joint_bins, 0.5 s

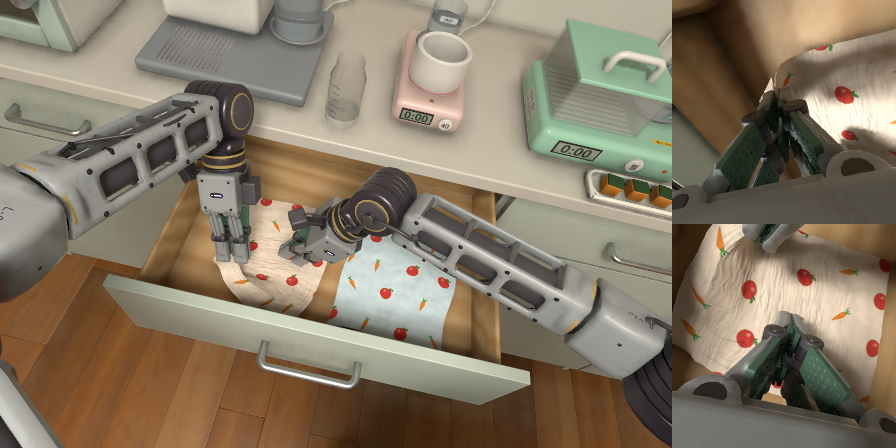R joints 72 -18 -84 51 -99 61 -25, 531 358 716, 0 49 -87, 100 -1 0, 0. L joints 104 64 -120 82 115 -97 -75, 494 455 747, -46 -17 -87, 88 -2 -47, 2. Torso joints 165. Camera 188 304 1354, 55 -1 -83, 18 -98 13

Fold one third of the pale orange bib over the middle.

150 136 125 170 126 160 170 0 128 128 128 128 128 128 128 12 128
